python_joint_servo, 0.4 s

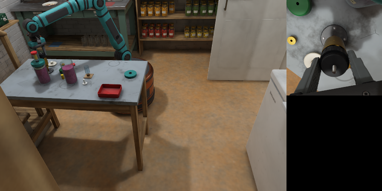R joints 42 14 84 0 82 81, 616 -493 944, 0 0 -100, 84 -54 0, 47. Base. Camera 2002 437 1674, -78 -10 -62, -9 99 -6
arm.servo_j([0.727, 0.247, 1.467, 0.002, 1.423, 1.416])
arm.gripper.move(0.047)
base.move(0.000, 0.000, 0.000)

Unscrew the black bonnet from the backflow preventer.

arm.servo_j([0.726, 0.249, 1.464, 0.002, 1.427, 0.426])
arm.gripper.move(0.041)
